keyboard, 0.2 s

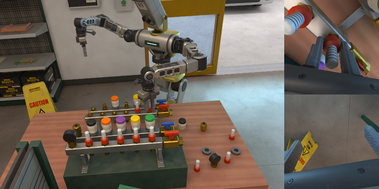R -444 661 1630, 0 100 0, 24 0 -97, 110. L 0 775 1069, 0 100 0, 79 0 61, 29. Base. Camera 1759, -3 54 84, 100 5 0

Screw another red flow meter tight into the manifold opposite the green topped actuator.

L> r1 e24 x29
